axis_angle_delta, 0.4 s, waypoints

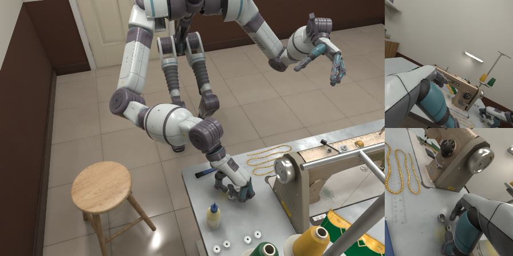R 952 -113 12, 19 -14 -97, 76 64 5, 19, tips 24 31 133, 25 85 135, 8 54 93. L 675 320 245, 45 -76 -46, -89 -44 -15, 119, tips 21 13 152, 30 -130 154, 6 -130 154. Camera 1367 -374 847, -66 20 -72, 29 96 0

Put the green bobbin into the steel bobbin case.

right position: -0.1 0.0 -1.4; rotation: 0.64 0.43 0.63 0.1; gripper: 1.9; thumb: 0.0 0.0 0.0; index: 0.0 0.0 0.0; middle: 0.0 0.0 0.0
left position: 0.0 0.0 0.0
